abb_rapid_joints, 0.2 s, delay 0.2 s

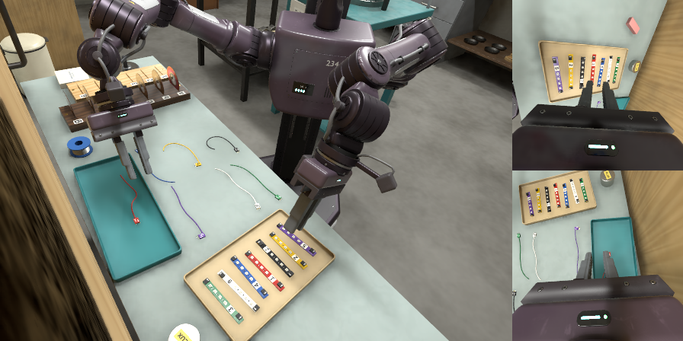R joints -43 130 51 70 -61 41 78, 641 -343 117, 44 39 -81, 67 -74 0, 20. L joints 127 -6 -132 43 -46 49 34, 707 -37 123, 38 -29 -88, 69 -53 48, 18. Torso joints 441. Camera 1066 -99 578, -72 -4 -69, -14 99 10
T_ROB_R: MoveAbsJ [-42.8,129.8,51.1,70.1,-61.0,40.8,77.9], vmax, fine, tool0;
T_ROB_R: g_MoveTo 19.9;
T_ROB_L: MoveAbsJ [126.9,-6.4,-132.3,42.9,-46.3,48.9,33.5], vmax, fine, tool0;
T_ROB_L: g_MoveTo 17.8;
Set_torso [440.7];

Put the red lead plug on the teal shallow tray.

T_ROB_R: MoveAbsJ [-42.3,129.7,51.1,70.3,-61.5,41.1,77.8], vmax, fine, tool0;
